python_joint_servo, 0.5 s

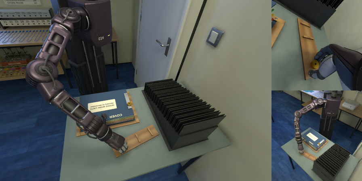R joints 63 58 -106 72 104 -12 -20, 514 -336 20, 0 0 -100, 93 37 0, 37, tips 13 14 104, 18 64 105, 3 64 105, -11 65 102, -23 66 92. Torso joints 737. Base. Camera 703 -518 660, -39 61 -70, 81 59 6
arm.servo_j([1.098, 1.016, -1.848, 1.248, 1.809, -0.210, -0.355])
arm.gripper.move(0.037)
arm.move_thumb(0.013, 0.014, 0.104)
arm.move_index(0.018, 0.064, 0.105)
arm.move_middle(0.003, 0.064, 0.105)
arm.move_ring(-0.011, 0.065, 0.102)
arm.move_little(-0.023, 0.066, 0.092)
torso.move(0.737)
base.move(0.000, 0.000, 0.000)

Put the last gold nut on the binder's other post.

arm.servo_j([1.098, 1.015, -1.849, 1.247, 1.808, -0.210, -0.354])
arm.gripper.move(0.027)
arm.move_thumb(0.013, 0.018, 0.104)
arm.move_index(0.018, 0.057, 0.105)
arm.move_middle(0.003, 0.059, 0.105)
arm.move_ring(-0.011, 0.057, 0.102)
arm.move_little(-0.023, 0.059, 0.092)
